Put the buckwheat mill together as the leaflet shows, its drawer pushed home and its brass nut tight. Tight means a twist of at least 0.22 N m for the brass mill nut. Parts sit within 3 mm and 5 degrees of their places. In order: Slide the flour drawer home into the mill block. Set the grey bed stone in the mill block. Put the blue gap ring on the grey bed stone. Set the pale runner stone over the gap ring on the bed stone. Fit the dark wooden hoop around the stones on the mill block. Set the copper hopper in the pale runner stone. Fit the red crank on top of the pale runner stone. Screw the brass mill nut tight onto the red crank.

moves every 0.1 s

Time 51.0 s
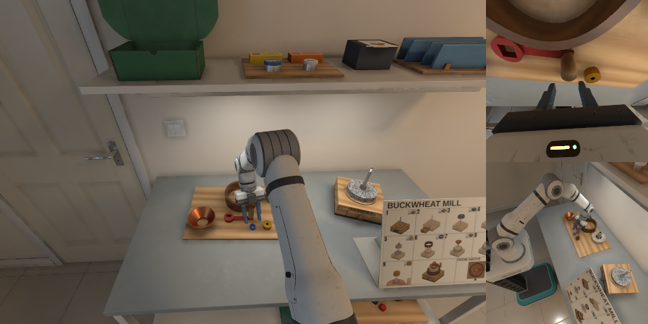C538 R510685389513587452596500527045e518572349

R500524499
R501516499
R500507500
R500502500
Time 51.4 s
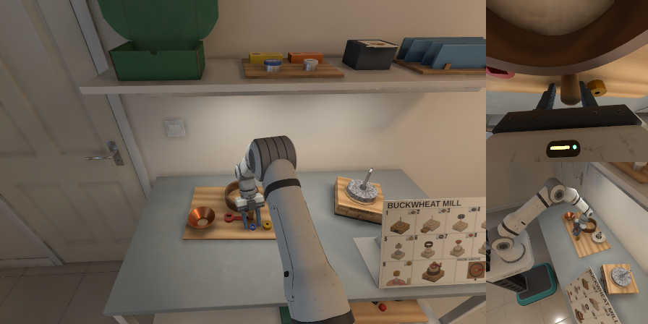C538 R510693389513587453596500527045e517577352

hold
R500499500500500500460
R500499500500500500460
R500500500500500500460
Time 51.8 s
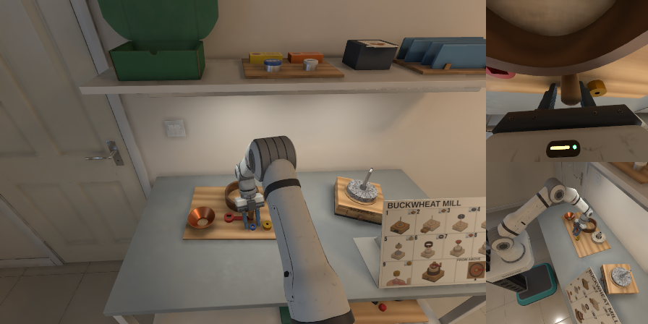C538 R510693389513587453596500527036e517577352

R500500500500500500460
hold
hold
hold
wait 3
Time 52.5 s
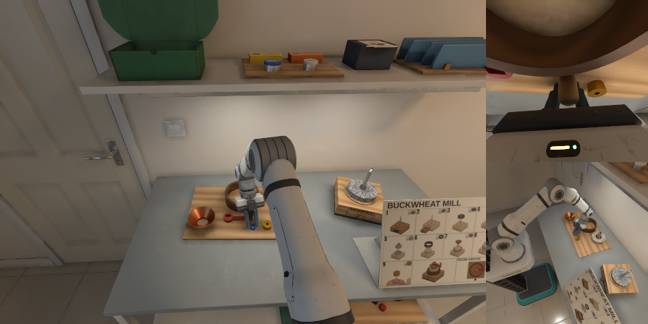C538 R510693390513587453596500527024e517577352

R500490499
R501479500
R509468502500498500500
R519464504500496500500
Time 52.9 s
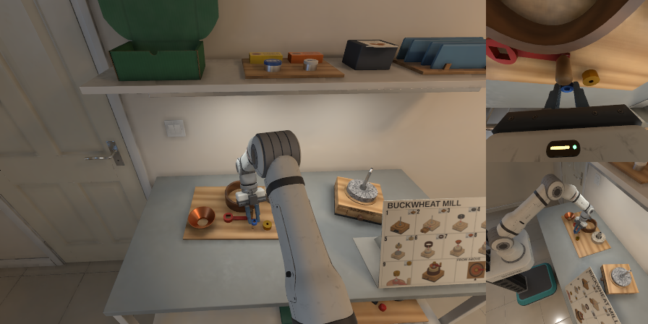C538 R512683390514587453596500529024e518572350

R533466508500492500500
R544472512500490500500
R549475513499488500500
R550475514499488499500
